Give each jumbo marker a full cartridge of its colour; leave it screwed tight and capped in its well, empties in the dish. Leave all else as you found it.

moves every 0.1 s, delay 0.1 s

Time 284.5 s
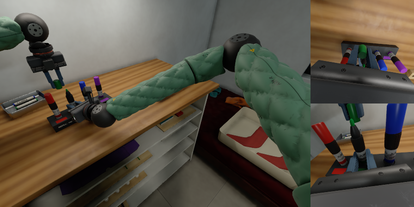C537 R414595376416517552552500585021e574535364 L407571380500600501578500563022e326530285

L528487482
L517510489
L506522495e500507503
L502519499e500504502
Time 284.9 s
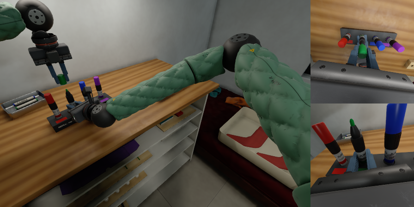C537 R413595376416517552552500585021e574535364 L417570374500600500578500563022e327530287

L501510499e501503503
hold
hold
L501498499
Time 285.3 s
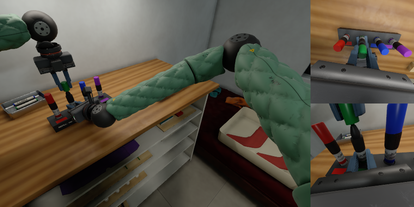C537 R414596376416517552552500585021e574535364 L417574374500600500578500563022e327530287

hold
L501501499
L501505498
L501510498
L501514499
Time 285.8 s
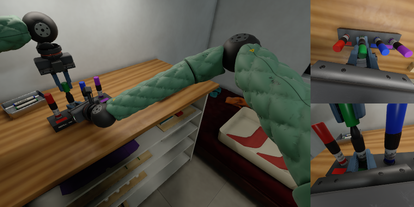C537 R414596376416517552552500585021e574535364 L417576374500600500578500563022e326531286

L501514499
L501511499
L501508499
L501511499
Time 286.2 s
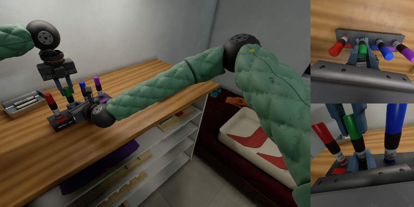C537 R414596376416517552552500585021e574536364 L417580374500600500578500563022e326533287

L501512500
L501512500
L501507499
L501502499
